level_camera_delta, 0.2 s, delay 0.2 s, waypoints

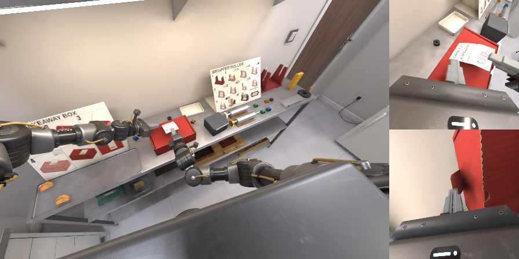R -121 606 442, -38 17 91, 7 99 -16, 0. L -219 607 480, 56 58 59, 73 0 -69, 0. Base. Head -17 53. Camera 732, 0 80 60, 100 0 0

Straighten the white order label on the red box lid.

R503516496500498500500 L541511520500499500501 B500500500 E502500
